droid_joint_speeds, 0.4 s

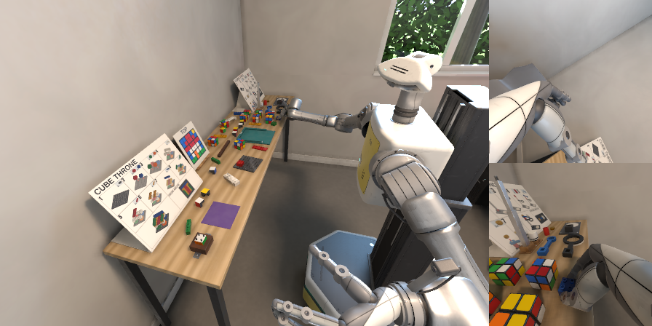R joints 11 59 1 80 15 -64 112, 605 -798 21, 63 -7 -77, -12 -99 0, 14, tips 15 28 134, 17 68 135, 7 48 76, -11 44 68. L joints -37 37 79 128 -93 48 -94, 299 577 329, 93 -36 5, -36 -92 12, 104, tips 9 10 133, 25 -112 135, 6 -113 135, -11 -113 131. Torso joints 547. Base. Camera 300 794 711, 30 -77 -56, -95 -32 -7

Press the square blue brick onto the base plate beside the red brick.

[0.00, 0.00, 0.00, 0.00, 0.00, 0.00, 0.00, 1.00, 0.001, 0.002, -0.001, 0.000, 0.000, 0.000, 0.000, 0.001, -0.010, 0.000, 0.003, -0.012, 0.00, 0.00, 0.00, 0.00, 0.00, 0.00, 0.00, 0.00, 0.000, 0.000, 0.000, 0.000, 0.000, 0.000, 0.000, 0.000, 0.000, 0.000, 0.000, 0.000, 0.000, 0.000, 0.000, 0.000]
